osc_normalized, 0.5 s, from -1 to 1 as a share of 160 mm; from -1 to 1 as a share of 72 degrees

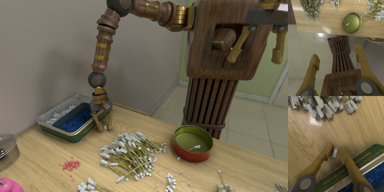R 433 -516 766, 23 10 -97, 44 -90 0, 20. L 429 -23 1084, 0 0 -100, 0 -100 0, 100. Camera 887 -258 1204, -85 -15 -50, -17 99 -1

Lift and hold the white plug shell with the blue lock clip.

[0.000, 0.000, 0.000, 0.002, 0.000, 0.001, 0.81, 0.000, 0.000, 0.000, 0.000, 0.000, 0.000, -1.00]
